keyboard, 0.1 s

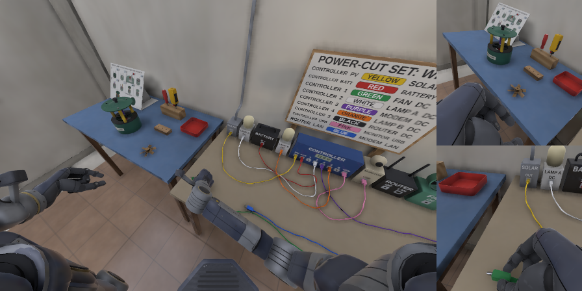R -107 613 369, -48 82 32, 55 0 83, 1, tips 15 36 124, 16 60 125, 6 44 65, -9 41 57, -21 41 52. L -381 411 247, 56 70 45, 62 0 -78, 9, tips 15 -30 124, 16 -64 126, 6 -43 74, -10 -40 66, -21 -39 60. Base. Head 0 46. Camera 671, 0 72 70, 100 0 0

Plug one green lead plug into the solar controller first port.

R> d21 r11 e2 x1 thumb 0 2 -1 index 0 -2 -1 middle 0 1 -1
